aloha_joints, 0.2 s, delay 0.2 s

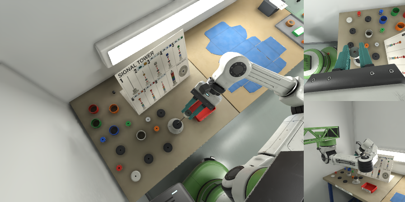R joints 99 89 -83 122 -45 78 -68, 603 -78 297, 1 71 -71, 100 -1 0, 26. Torso joints 353. Base. Camera 602 138 860, 22 -25 -94, -70 -72 2
[1.726, 1.555, -1.444, 2.128, -0.794, 1.368, -1.192, 0.27, 0.353, 0.000, 0.000, 0.000]

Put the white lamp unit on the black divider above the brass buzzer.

[1.740, 1.497, -1.539, 2.139, -0.886, 1.336, -1.231, 0.22, 0.356, 0.000, 0.000, 0.000]
